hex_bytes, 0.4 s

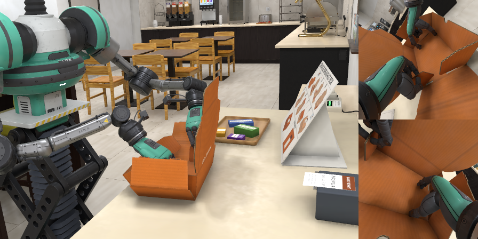R -72 477 1000, 3 100 0, 92 -3 -40, 78, tips 13 2 125, 24 97 126, 8 94 126, -10 40 66, -21 39 60. L 39 443 1145, 18 97 -13, 21 9 97, 0, tips 17 -38 105, 19 -52 109, 7 -45 62, -10 -43 56, -22 -42 51. Base. Camera 495, -2 28 96, 100 5 0

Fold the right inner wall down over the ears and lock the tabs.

8018047F67F680180535280A7C67F88008008007F38147F9800800800800800800745761832848812936FFF8038088208008007F2800800800800800800800800800800800800
